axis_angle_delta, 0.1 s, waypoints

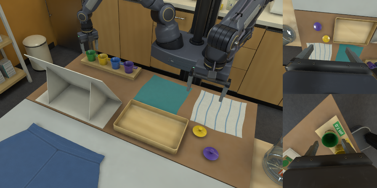R 256 -587 98, 0 1 -100, -87 49 0, 78. L 542 157 290, 0 0 -100, 0 -100 0, 110. Base. Camera 1170 180 822, -66 -30 -69, -43 90 3

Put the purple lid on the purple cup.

right position: 0.0 0.0 2.6; rotation: -0.89 0.44 -0.08 0.7
left position: 1.6 3.9 -6.0; rotation: 0.08 -0.99 -0.11 0.2; gripper: 7.0
base: 0.0 0.1 0.0
